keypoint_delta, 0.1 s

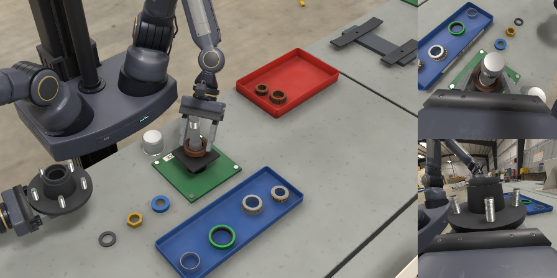R -357 882 707, 86 1 51, 51 1 -86, 77. L -42 897 885, -20 76 -61, -95 0 30, 63. Base. Camera 994, -1 70 71, 100 1 0

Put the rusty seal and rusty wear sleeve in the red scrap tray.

R500497500506496492496496509 L500484500510500498491500504 B500500500
